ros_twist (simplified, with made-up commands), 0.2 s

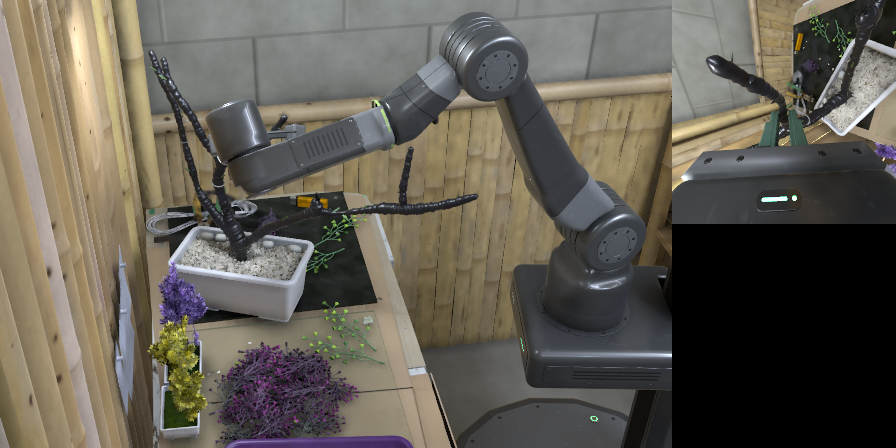R 663 -17 1084, 10 -77 -63, -17 61 -77, 13. Base. Camera 476 1307 1906, 2 -81 -59, -100 -2 0

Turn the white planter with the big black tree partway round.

twist: {linear: {x: 0.000, y: 0.000, z: 0.000}, angular: {x: 0.00, y: 0.00, z: 0.00}}
gripper: {position: 0.000}
cmd_vel: {linear: {x: 0.000, y: 0.000}, angular: {z: 0.00}}
